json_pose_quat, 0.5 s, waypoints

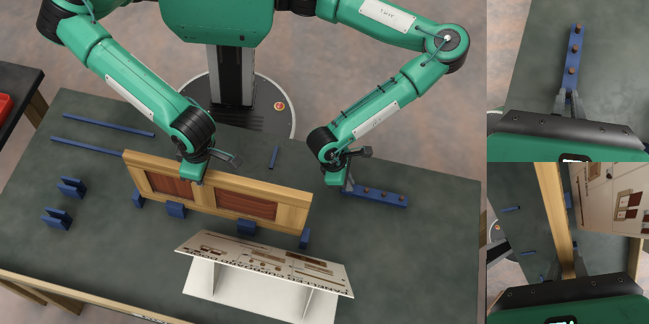R 636 32 253, 0 0 -100, 99 -16 0, 21. L 516 419 39, 8 47 -88, 99 -16 0, 11. Base. Camera 1111 188 1244, -47 -6 -88, -11 99 -1
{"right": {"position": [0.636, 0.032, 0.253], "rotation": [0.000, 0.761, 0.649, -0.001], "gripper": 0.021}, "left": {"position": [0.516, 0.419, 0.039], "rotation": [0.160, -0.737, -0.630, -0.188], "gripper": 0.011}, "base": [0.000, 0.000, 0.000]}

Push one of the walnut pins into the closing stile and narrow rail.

{"right": {"position": [0.636, 0.032, 0.248], "rotation": [-0.002, 0.761, 0.649, -0.002], "gripper": 0.000}, "left": {"position": [0.517, 0.419, 0.055], "rotation": [0.160, -0.736, -0.630, -0.188], "gripper": 0.000}}
